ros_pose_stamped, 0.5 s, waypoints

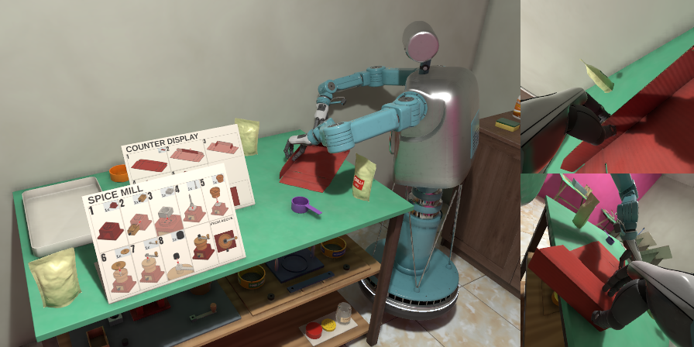R 501 55 63, -2 17 -99, -16 97 17, 40, tips 15 19 124, 21 74 125, 4 74 125. L 519 280 36, 22 3 -97, -96 -16 -22, 0, tips 14 -41 123, 20 -51 126, 5 -52 125. Base. Camera -243 1838 936, 44 -75 -49, -86 -52 2
right_pose: {position: {x: 0.5007, y: 0.0552, z: 0.0632}, orientation: {x: 0.080, y: -0.993, z: -0.086, w: 0.006}}
right_gripper: {position: 0.0400}
right_thumb: {thumb_x: 0.0149, thumb_y: 0.0193, thumb_z: 0.1241}
right_index: {index_x: 0.0209, index_y: 0.0745, index_z: 0.1251}
right_middle: {middle_x: 0.0044, middle_y: 0.0741, middle_z: 0.1247}
left_pose: {position: {x: 0.5189, y: 0.2799, z: 0.0362}, orientation: {x: -0.757, y: 0.644, z: -0.074, w: 0.086}}
left_gripper: {position: 0.0000}
left_thumb: {thumb_x: 0.0144, thumb_y: -0.0413, thumb_z: 0.1231}
left_index: {index_x: 0.0204, index_y: -0.0513, index_z: 0.1258}
left_middle: {middle_x: 0.0045, middle_y: -0.0525, middle_z: 0.1250}
base: {forward: 0.0000, left: 0.0000, turn_left: 0.000}

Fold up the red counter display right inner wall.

right_pose: {position: {x: 0.4904, y: 0.0557, z: 0.0401}, orientation: {x: 0.063, y: -0.996, z: -0.060, w: 0.002}}
right_gripper: {position: 0.0272}
right_thumb: {thumb_x: 0.0149, thumb_y: 0.0264, thumb_z: 0.1241}
right_index: {index_x: 0.0209, index_y: 0.0668, index_z: 0.1250}
right_middle: {middle_x: 0.0043, middle_y: 0.0719, middle_z: 0.1245}
left_pose: {position: {x: 0.5158, y: 0.2804, z: 0.0261}, orientation: {x: -0.758, y: 0.644, z: -0.068, w: 0.080}}
left_thumb: {thumb_x: 0.0182, thumb_y: -0.0674, thumb_z: 0.1104}
left_index: {index_x: 0.0188, index_y: -0.0292, index_z: 0.1152}
left_middle: {middle_x: 0.0047, middle_y: -0.0407, middle_z: 0.1190}
base: {forward: -0.0002, left: 0.0001, turn_left: 0.000}
